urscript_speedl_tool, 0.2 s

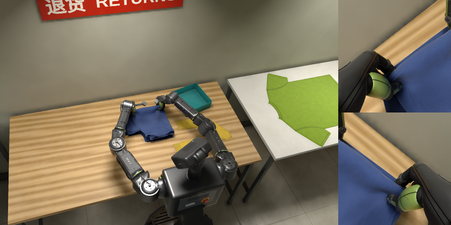R 50 1604 1374, -11 99 -9, -44 3 90, 6, tips 17 38 124, 18 60 126, 4 58 125, -13 54 123, -28 53 109. L -120 1602 1319, 15 99 -1, 16 -3 -99, 8, tips 17 -38 124, 20 -62 125, 4 -60 125, -13 -57 122, -28 -57 109. Base. Camera 1673, 6 77 64, 100 -8 0

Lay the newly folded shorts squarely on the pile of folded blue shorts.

speedl(in_tool([-0.007, 0.028, 0.025, 0.00, 0.00, 0.00]), a=5) # right
rq_move(255) # right
set_thumb([0.000, 0.000, 0.000]) # right
set_index([0.000, 0.000, 0.000]) # right
set_middle([0.000, 0.000, 0.000]) # right
set_ring([0.000, 0.000, 0.000]) # right
set_little([0.000, 0.000, 0.000]) # right
speedl(in_tool([-0.007, -0.025, 0.026, 0.00, 0.00, 0.00]), a=5) # left
rq_move(255) # left
set_thumb([0.000, 0.000, 0.000]) # left
set_index([0.000, 0.000, 0.000]) # left
set_middle([0.000, 0.000, 0.000]) # left
set_ring([0.000, 0.000, 0.000]) # left
set_little([0.000, 0.000, 0.000]) # left
set_base([0.000, 0.000, 0.00])
